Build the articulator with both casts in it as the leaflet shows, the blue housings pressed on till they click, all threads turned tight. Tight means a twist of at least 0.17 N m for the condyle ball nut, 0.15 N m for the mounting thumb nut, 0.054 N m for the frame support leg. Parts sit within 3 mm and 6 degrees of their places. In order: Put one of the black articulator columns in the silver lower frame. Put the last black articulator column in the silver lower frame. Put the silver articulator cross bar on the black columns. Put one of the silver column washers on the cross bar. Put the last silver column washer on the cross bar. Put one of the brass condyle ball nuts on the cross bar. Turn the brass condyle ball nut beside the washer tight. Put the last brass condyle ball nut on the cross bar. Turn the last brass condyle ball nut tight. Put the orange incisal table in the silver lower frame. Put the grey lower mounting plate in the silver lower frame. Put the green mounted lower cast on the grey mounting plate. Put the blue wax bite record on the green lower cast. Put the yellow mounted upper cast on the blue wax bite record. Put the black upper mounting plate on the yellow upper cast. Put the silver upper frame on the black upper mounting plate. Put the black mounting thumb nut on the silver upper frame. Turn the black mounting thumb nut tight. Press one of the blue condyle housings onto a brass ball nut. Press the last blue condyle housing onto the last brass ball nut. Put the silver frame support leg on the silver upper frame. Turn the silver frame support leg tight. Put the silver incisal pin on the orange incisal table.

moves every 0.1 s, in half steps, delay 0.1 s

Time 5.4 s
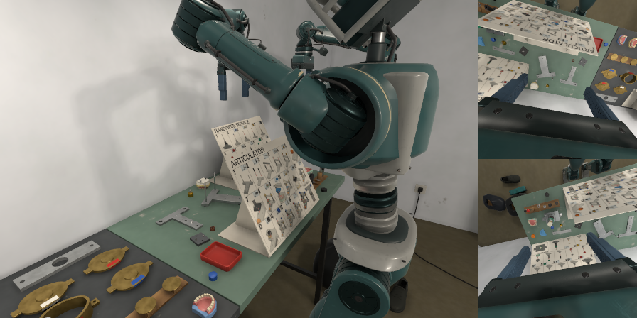C519 R564519526499600500443500418110e638479520 L499519466500600501442500418110e482478394

hold
hold
hold
R500500500
R504500502500504500500
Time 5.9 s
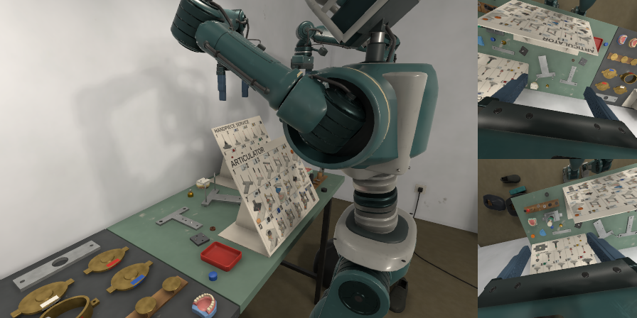C519 R564519526499600500443500418110e638479520 L498519466500600501442500418110e482478394

R508500504498506501500
R509500505500508503500e513504497
R512500506500510503500e515504493
R515502506498514501500e519508495
R519502508497516503500e520512497
